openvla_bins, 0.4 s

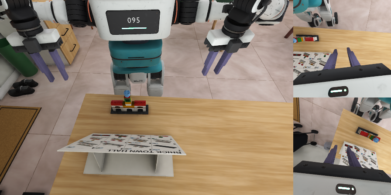R -339 -78 535, 3 71 70, 98 -15 10, 41. L 258 -106 560, -1 56 83, 99 -13 9, 41. Base. Camera 741, 1 -56 -83

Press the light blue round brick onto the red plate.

127 129 127 128 129 128 82 128 128 128 128 128 128 81 128 128 128
